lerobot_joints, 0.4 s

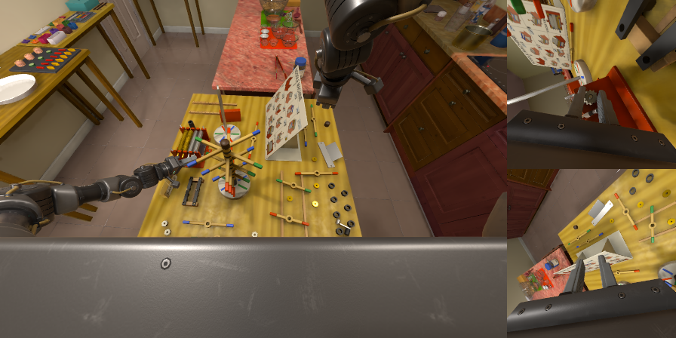R joints 129 16 -124 117 -74 0 117, 546 -223 420, 42 -29 -86, -81 32 -50, 26. L joints 41 53 -93 81 17 12 124, 561 293 70, 66 -63 -41, 5 57 -82, 23. Torso joints 934. Base. Head 0 60. Camera 115 0 753, 50 0 -87, 0 -100 0
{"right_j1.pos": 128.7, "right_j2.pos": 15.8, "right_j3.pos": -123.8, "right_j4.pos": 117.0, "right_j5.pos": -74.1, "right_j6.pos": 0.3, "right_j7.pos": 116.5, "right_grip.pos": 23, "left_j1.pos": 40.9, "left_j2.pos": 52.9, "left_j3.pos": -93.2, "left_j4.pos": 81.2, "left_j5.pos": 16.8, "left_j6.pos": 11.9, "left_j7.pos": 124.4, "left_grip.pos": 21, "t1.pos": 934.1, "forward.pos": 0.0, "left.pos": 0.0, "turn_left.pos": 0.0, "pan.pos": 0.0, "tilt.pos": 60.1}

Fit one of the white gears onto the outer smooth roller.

{"right_j1.pos": 128.6, "right_j2.pos": 15.8, "right_j3.pos": -123.9, "right_j4.pos": 116.7, "right_j5.pos": -74.1, "right_j6.pos": 0.3, "right_j7.pos": 116.2, "right_grip.pos": 23, "left_j1.pos": 41.2, "left_j2.pos": 52.2, "left_j3.pos": -92.9, "left_j4.pos": 80.2, "left_j5.pos": 16.4, "left_j6.pos": 12.0, "left_j7.pos": 124.7, "left_grip.pos": 0, "t1.pos": 934.0, "forward.pos": 0.3, "left.pos": 0.0, "turn_left.pos": 0.0, "pan.pos": 0.0, "tilt.pos": 60.0}
